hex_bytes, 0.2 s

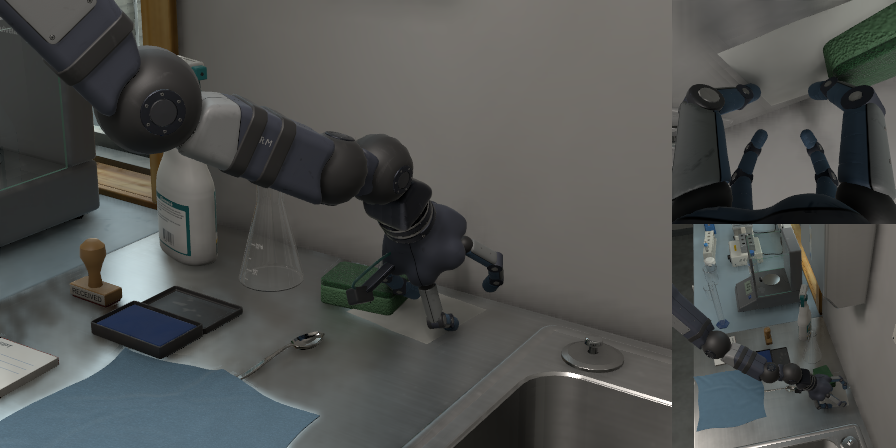R 139 547 1201, 38 75 54, 10 -61 79, 73, tips 0 -46 146, 47 0 146, 0 43 147, -43 0 147. Base. Camera 1498, 0 36 93, 100 0 0

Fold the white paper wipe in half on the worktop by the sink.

8038077FF8077FB7F95228007B57F283E8018008008278007D9800800800800800
